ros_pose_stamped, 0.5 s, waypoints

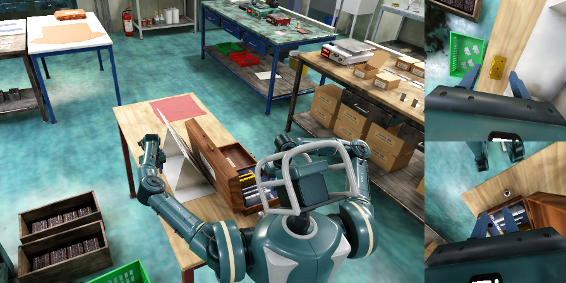R 330 -70 191, -1 0 -100, 0 100 0, 32. L 624 408 84, 16 5 -99, 32 -95 0, 64. Base. Camera -507 392 1066, 79 -18 -58, -21 -98 2
right_pose: {position: {x: 0.3299, y: -0.0700, z: 0.1907}, orientation: {x: 0.000, y: -1.000, z: 0.000, w: 0.003}}
right_gripper: {position: 0.0322}
left_pose: {position: {x: 0.6245, y: 0.4080, z: 0.0836}, orientation: {x: -0.983, y: -0.160, z: -0.083, w: 0.013}}
left_gripper: {position: 0.0640}
base: {forward: 0.0000, left: 0.0000, turn_left: 0.000}

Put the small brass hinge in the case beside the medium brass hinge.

right_pose: {position: {x: 0.3299, y: -0.0701, z: 0.1906}, orientation: {x: 0.000, y: -1.000, z: 0.000, w: 0.004}}
left_pose: {position: {x: 0.6382, y: 0.4018, z: 0.0141}, orientation: {x: -0.984, y: -0.156, z: -0.087, w: 0.016}}
left_gripper: {position: 0.0570}
base: {forward: 0.0002, left: 0.0001, turn_left: 0.000}
